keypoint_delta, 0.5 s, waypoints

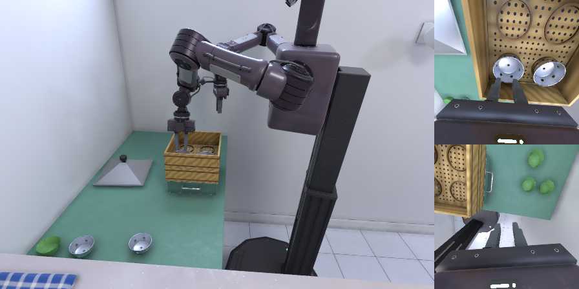R 24 429 1180, -1 100 0, -20 0 98, 25. L -138 505 904, -2 97 -24, 100 1 -6, 25. Base. Camera 715, 2 47 88, 100 -3 0

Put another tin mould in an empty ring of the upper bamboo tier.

R500499498500501501500501501 L469483388503503517503504517 B500500500
